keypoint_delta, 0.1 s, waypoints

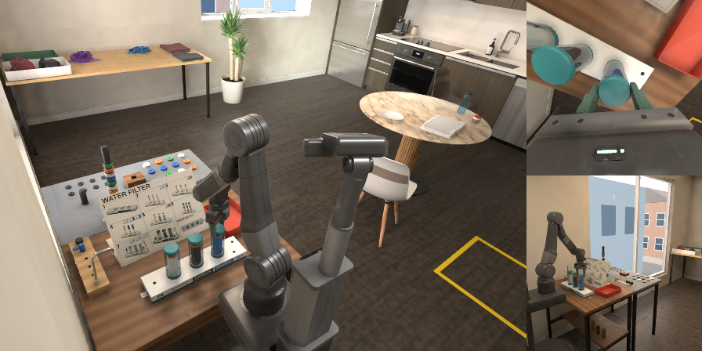R -110 960 1013, 0 100 0, 38 0 92, 57. Base. Camera 1141, 4 56 83, 100 -8 0

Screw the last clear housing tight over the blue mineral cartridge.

R499500500489499518513499482 B500500500
